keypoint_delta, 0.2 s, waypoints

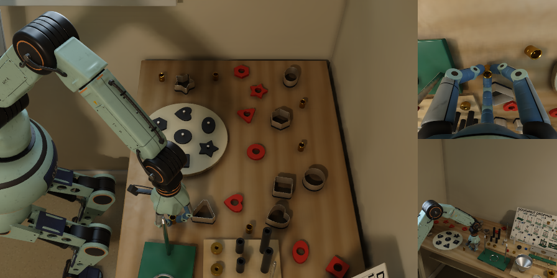R -96 1160 608, 1 100 -1, 63 0 78, 13, tips 0 -14 146, 13 7 146, -12 7 146. Base. Camera 1987, 0 80 60, 100 0 0

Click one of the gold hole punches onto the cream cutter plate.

R502478527508500510492500490t500508497i490494495m510494495
